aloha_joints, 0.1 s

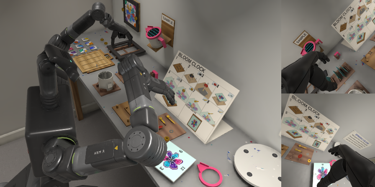R joints 130 29 -83 109 89 -96 80, 433 -54 284, 0 0 -100, 100 0 0, 96, tips 15 -12 123, 21 106 124, 4 106 125, -13 107 122, -28 104 102. L joints 142 83 -95 101 92 -93 18, 413 461 277, 0 -1 -100, -100 0 0, 72, tips 15 -3 125, 24 -90 125, 6 -91 125, -10 -40 66, -21 -39 59. Torso joints 218. Base. Camera 142 -812 979, 22 75 -63, 96 -29 0
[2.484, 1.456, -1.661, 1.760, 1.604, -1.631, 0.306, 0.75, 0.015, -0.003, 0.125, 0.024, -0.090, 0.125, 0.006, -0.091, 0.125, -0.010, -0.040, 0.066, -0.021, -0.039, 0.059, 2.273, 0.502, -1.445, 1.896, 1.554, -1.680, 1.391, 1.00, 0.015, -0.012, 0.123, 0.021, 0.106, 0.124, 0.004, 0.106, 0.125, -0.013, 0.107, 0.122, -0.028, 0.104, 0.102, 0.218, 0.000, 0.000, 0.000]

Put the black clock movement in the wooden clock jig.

[2.415, 1.492, -1.672, 1.635, 1.577, -1.554, 0.144, 0.72, 0.015, -0.003, 0.124, 0.024, -0.090, 0.125, 0.006, -0.090, 0.125, -0.010, -0.040, 0.067, -0.021, -0.039, 0.060, 2.272, 0.504, -1.445, 1.897, 1.554, -1.680, 1.391, 1.00, 0.015, -0.012, 0.123, 0.021, 0.106, 0.124, 0.004, 0.106, 0.125, -0.013, 0.107, 0.122, -0.028, 0.104, 0.102, 0.218, 0.000, 0.000, 0.000]
